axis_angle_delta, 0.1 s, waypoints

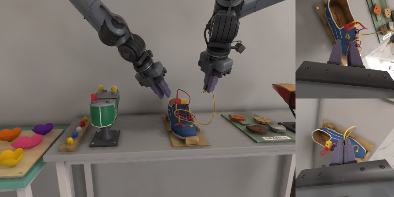R 352 -78 180, 45 -2 -89, -78 -51 -38, 6. L 396 73 153, 29 -54 -79, -56 -76 31, 20. Base. Camera -310 172 311, 97 -5 -24, -6 -100 -2

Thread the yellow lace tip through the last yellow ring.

right position: 0.7 2.3 -1.4; rotation: 0.00 -0.37 -0.93 12.9; gripper: 0.0
left position: 0.5 -0.1 -0.1; rotation: -0.01 -0.37 -0.93 13.3; gripper: 2.0
base: 0.0 0.0 0.0
